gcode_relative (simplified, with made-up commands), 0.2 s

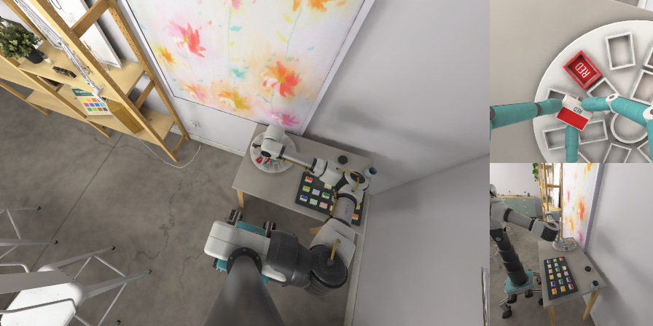R 485 25 64, 0 0 -100, 95 -31 0, 26, tips 0 -18 199, 17 10 199, -17 10 199. Base. Camera 37 11 1129, 34 12 -93, 31 -95 0

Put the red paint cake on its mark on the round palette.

G91 G1 X2.3 Y23.5 Z-2.3 A0.1 B-0.2 C-7.7 S11.1
